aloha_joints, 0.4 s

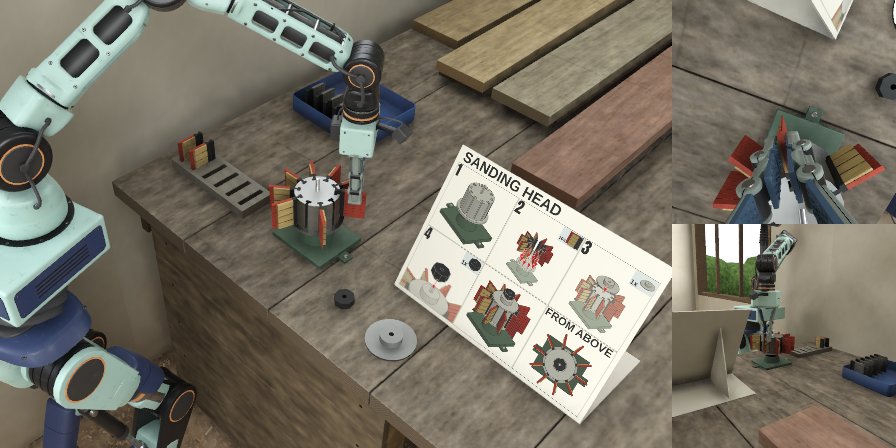R joints 19 51 -43 79 37 64 0, 445 -412 136, 1 1 -100, -93 -36 -1, 8. Torso joints 365. Base. Camera -578 -928 1105, 65 35 -68, 50 -87 3
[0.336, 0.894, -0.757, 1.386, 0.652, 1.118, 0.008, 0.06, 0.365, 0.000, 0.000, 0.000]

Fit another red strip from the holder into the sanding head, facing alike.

[0.342, 0.910, -0.745, 1.395, 0.661, 1.093, 0.000, 0.15, 0.365, 0.000, 0.000, 0.000]
